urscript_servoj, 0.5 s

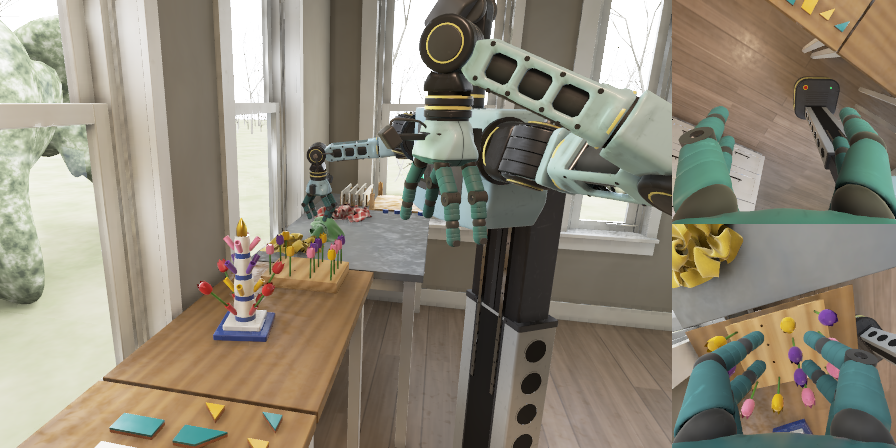R joints 106 124 -111 97 -107 84 21, 194 -653 214, -6 -10 -99, -71 70 -2, 40, tips 19 -28 131, 19 28 131, -19 28 131, -19 -29 131. L joints 107 91 -74 132 -66 114 -44, 296 331 450, 0 0 -100, 0 -100 0, 112, tips 19 66 131, 19 -66 131, -19 -66 131, -19 66 131. Torso joints 812. Base. Camera 607 854 604, -29 -92 -26, -96 30 1
servoj([1.8505, 2.1657, -1.9450, 1.6882, -1.8603, 1.4682, 0.3583]) # right
rq_move(163) # right
set_thumb([0.019, -0.028, 0.131]) # right
set_index([0.019, 0.028, 0.131]) # right
set_middle([-0.019, 0.028, 0.131]) # right
set_ring([-0.019, -0.029, 0.131]) # right
servoj([1.8710, 1.5892, -1.2867, 2.3087, -1.1559, 1.9958, -0.7614]) # left
rq_move(0) # left
set_thumb([0.019, 0.066, 0.131]) # left
set_index([0.019, -0.066, 0.131]) # left
set_middle([-0.019, -0.066, 0.131]) # left
set_ring([-0.019, 0.066, 0.131]) # left
set_torso([0.812])
set_base([0.000, 0.000, 0.0000])

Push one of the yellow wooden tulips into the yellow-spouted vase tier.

servoj([1.9050, 2.1121, -2.2041, 1.4713, -1.8409, 1.2455, 0.2632]) # right
rq_move(162) # right
set_thumb([0.018, -0.028, 0.131]) # right
set_index([0.019, 0.029, 0.131]) # right
servoj([1.8711, 1.5888, -1.2865, 2.3088, -1.1559, 1.9967, -0.7610]) # left
